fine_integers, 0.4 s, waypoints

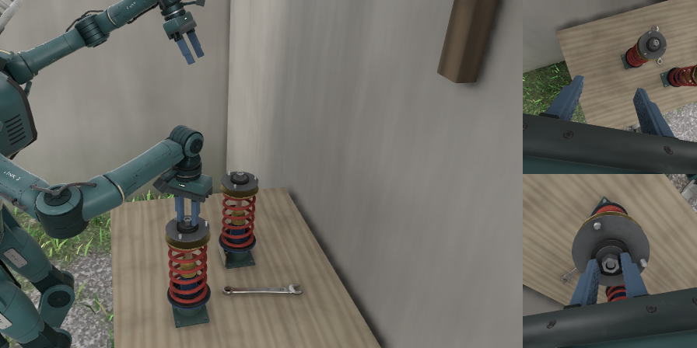R 522 -301 304, 0 1 -100, -80 60 0, 28. L 609 136 572, 40 -23 -89, -50 -87 0, 65. Base. Camera 393 -1302 1005, 26 83 -49, 96 -26 6
52202,-30061,30352,-13965,28081,83,2836,60866,13557,57162,28397,-7543,6983,6548,0,0,0

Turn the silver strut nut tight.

52271,-30035,30394,-17953,25725,105,2900,60856,13531,57164,28397,-7543,6982,6548,-1,-7,4
